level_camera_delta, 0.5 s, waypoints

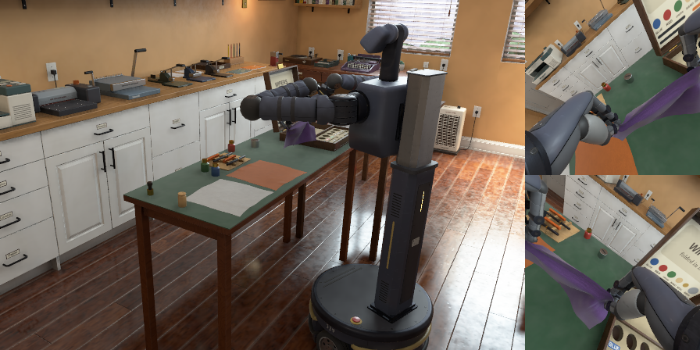R 232 576 2186, -5 99 -11, -89 0 45, 0, tips 15 37 125, 24 49 125, 5 48 126, -10 43 56, -22 42 51. L 128 557 2021, 1 100 5, 81 2 -59, 0, tips 14 -43 122, 23 -50 125, 4 -53 125, -13 -47 121, -28 -49 109. Base. Camera 1510, 1 37 93, 100 -3 0

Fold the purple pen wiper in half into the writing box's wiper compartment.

R500481502501500500500t504533485i494484493m499484490r500500500l500500500 L500500500t505476488i496518491m501508496r500500500l500500500 B500500500
